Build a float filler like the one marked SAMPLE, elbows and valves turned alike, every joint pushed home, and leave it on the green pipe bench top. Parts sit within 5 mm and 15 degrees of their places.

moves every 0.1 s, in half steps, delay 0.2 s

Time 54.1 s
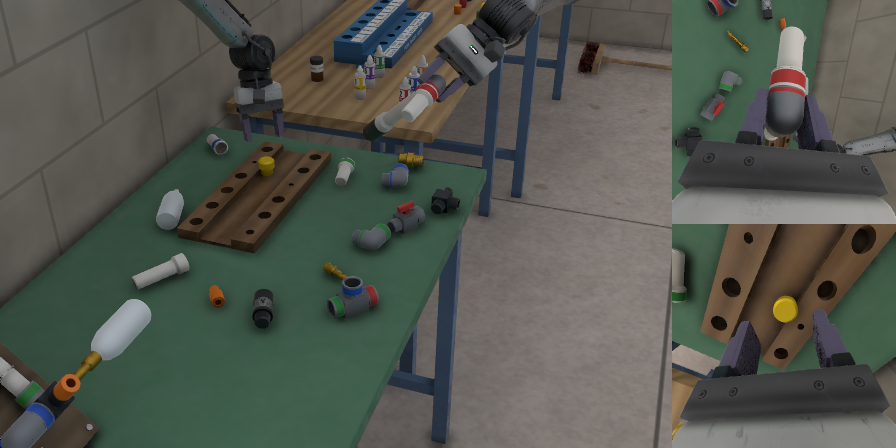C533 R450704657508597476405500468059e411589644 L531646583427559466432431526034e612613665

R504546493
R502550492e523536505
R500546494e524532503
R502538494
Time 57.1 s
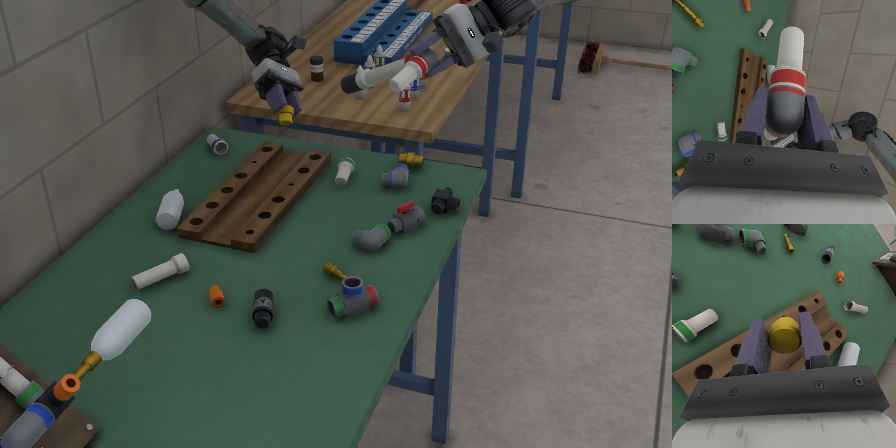C533 R465683649529538412436440453033e416601654 L526636590415545473450415517034e613615669

R544436495422458513500 L496486507507502511500
R542436499424458514500 L496488507508500509500
R540438498424460514500 L496492505
R540442498429462513500 L497492503505500506500
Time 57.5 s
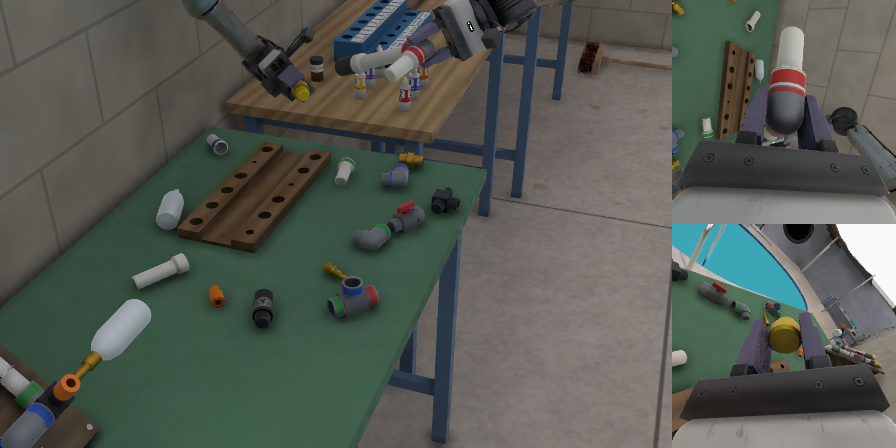C533 R474669648554493416454414477033e420604653 L525632592412540476456411513034e613616670

R539452489446470510500
R537462482465480506500 L500496500503500505500
R529474480482490503500
R521484481
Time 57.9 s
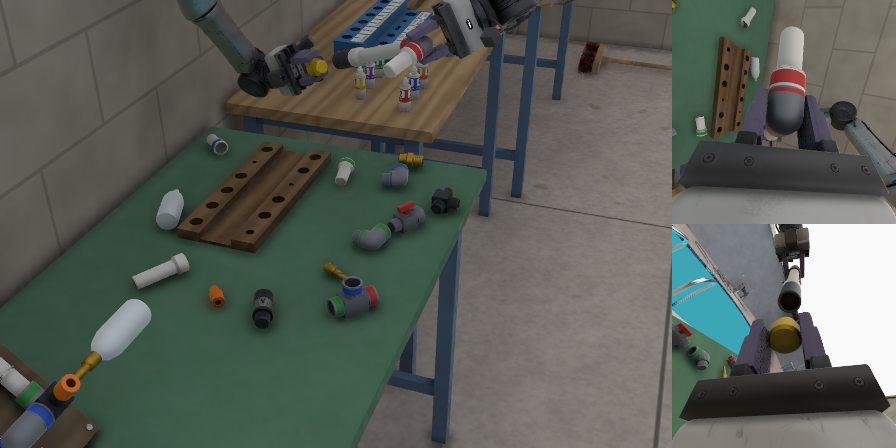C533 R483658647574465443464407510033e420602646 L525631593411539476458410512034e613616670

R510494488
hold
hold
hold
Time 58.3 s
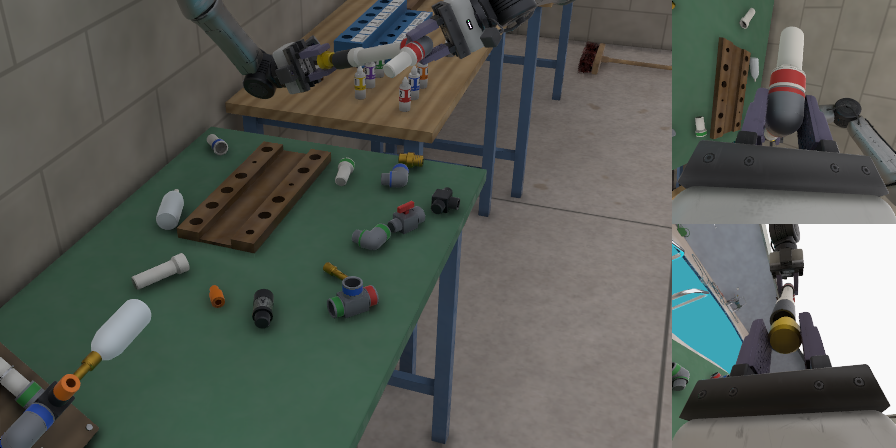C533 R487654643577461449464408516033e420600643 L525631592411538476458410512034e612617671

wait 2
R506502495498498499500
R512502489496498499500
R516498484
R516492484
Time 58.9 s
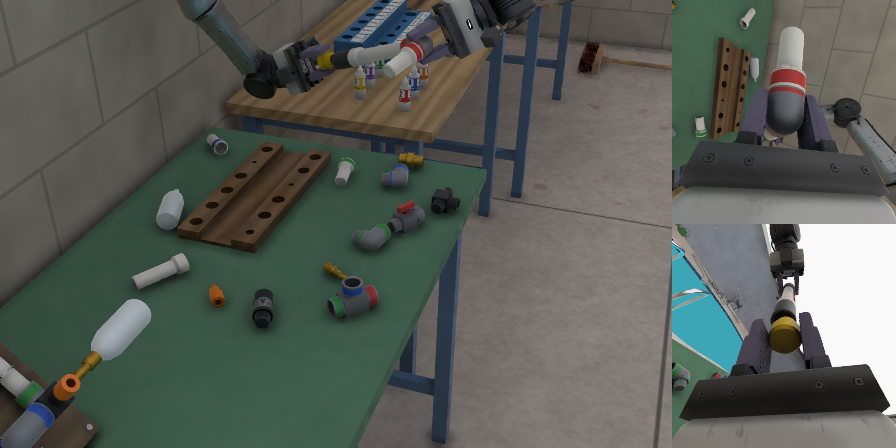C533 R488654643577461450464408516033e420601643 L525631593411538476458410512034e612617671

R514490483
R514490483
R514492483 L494500505
R511494487 L491502510
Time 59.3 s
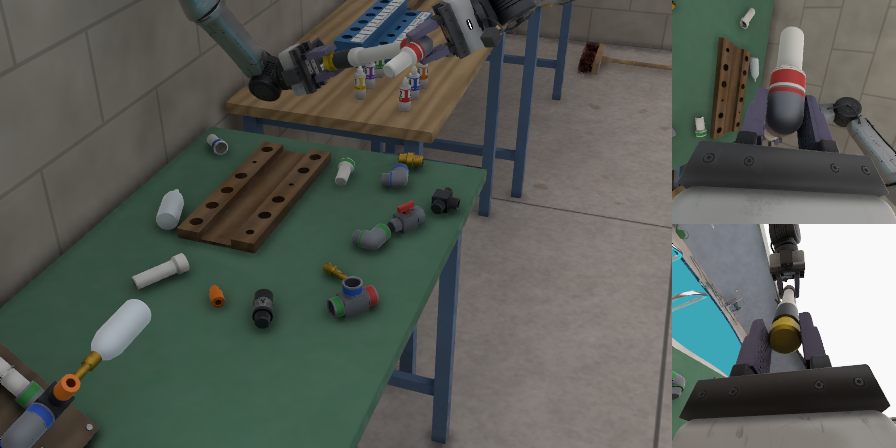C533 R491653640577460451464408517033e421601641 L525631592411538476458410512034e613617671

R510494488 L489504513
R514492483 L486508517
R519490481 L481510519
R520486477 L476512524
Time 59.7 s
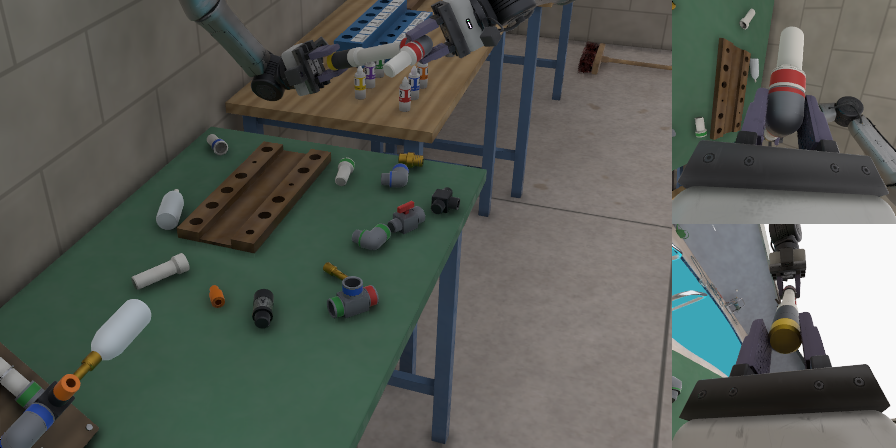C533 R492652638577461450464408517033e421600640 L525631593411538476458410512034e613617671

R522486477
L474514521
R522488476499502497500
hold
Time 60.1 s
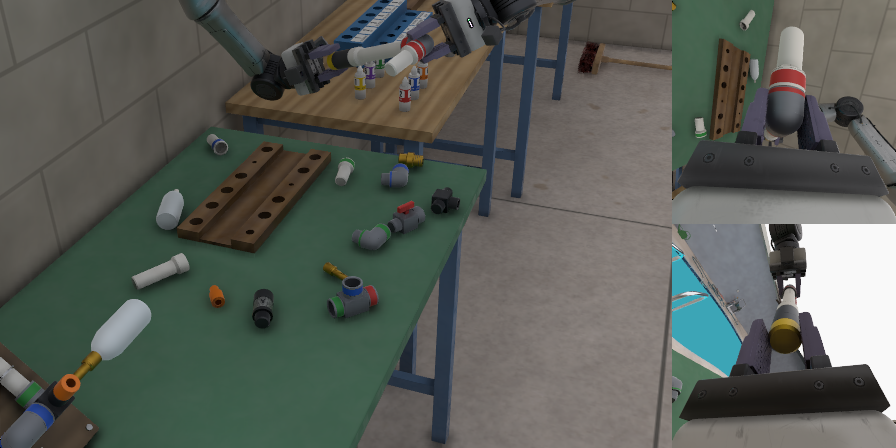C533 R492652638578461451464408516033e420600640 L525631593411538475458410512034e613617672

R522488477 L474512521
R516490484 L479508514
R509494490 L485506508
R503498497 L491502501
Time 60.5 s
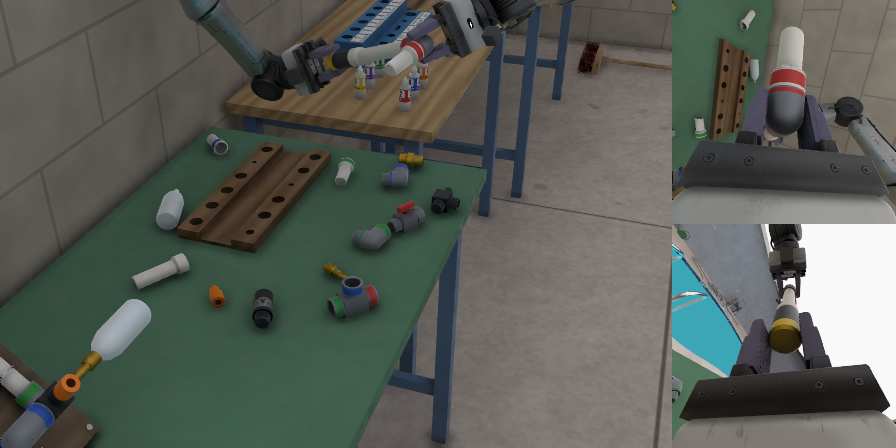C533 R492652638578461451464408517033e420600640 L525631593411538475458410512034e613617672

R499502502 L499498496
R499502504 L502496494
hold
L503496497
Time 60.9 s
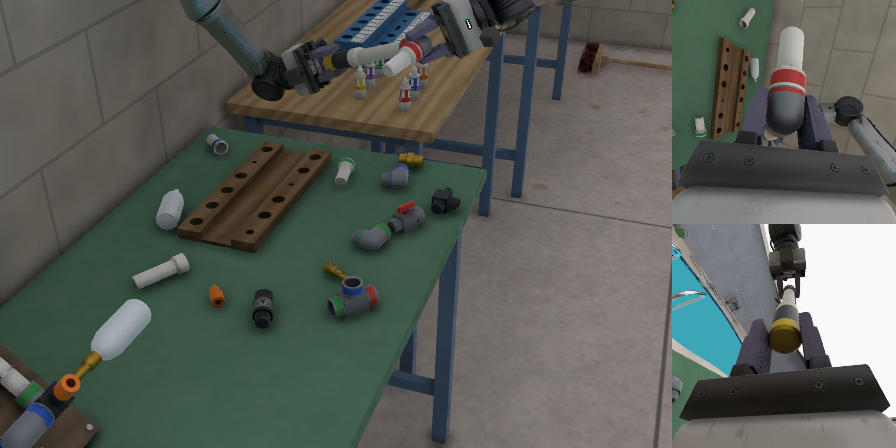C533 R492652638577460450464408517033e421600641 L525631593411538476458410512034e612617671

hold
R496502505498498499520
hold
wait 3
R500500500500500500500
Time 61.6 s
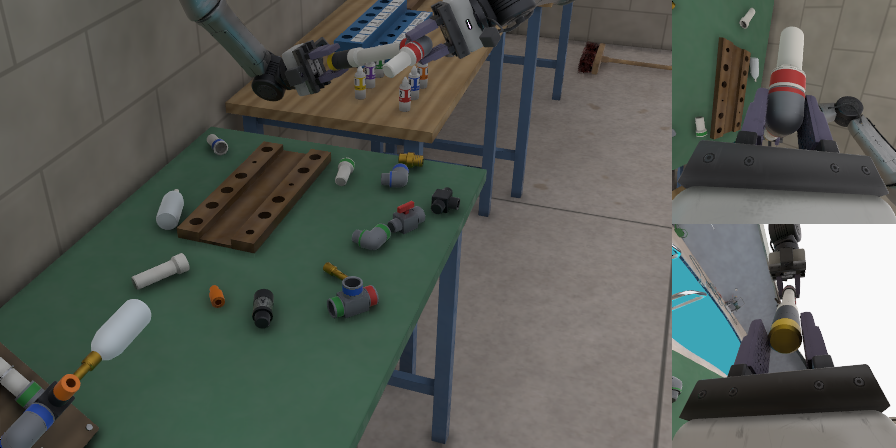C533 R492653638577460450464408517040e421600641 L525631592411538476458410512034e612617671

R497500501
R492502506
R482508511
R471516518
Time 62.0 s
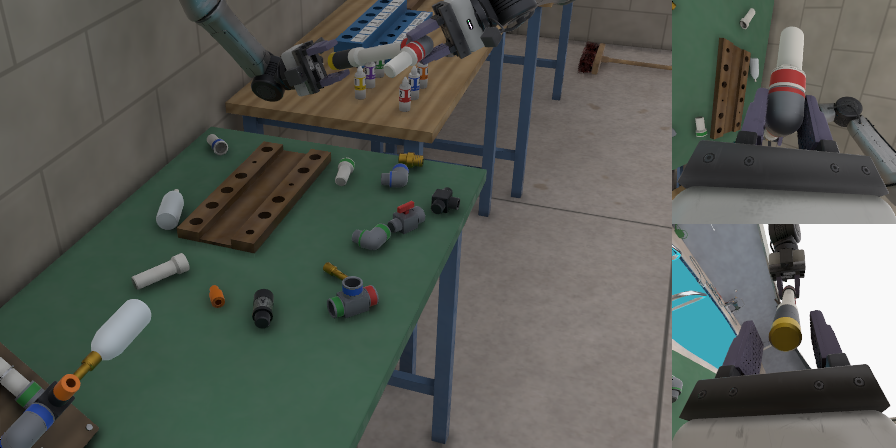C533 R492653639577460450464408517053e421600641 L525631592411538476458410512034e612617671

R463520524e501508509
R466516521
R477512514
R489506507
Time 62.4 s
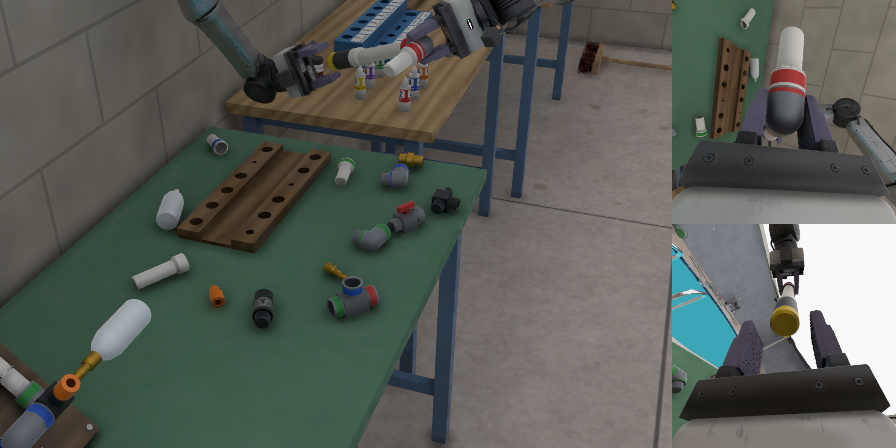C533 R486655642577460450464408517053e421601643 L525631592411538476458410512034e612617671

R497502503
hold
hold
R500500500 B503498500
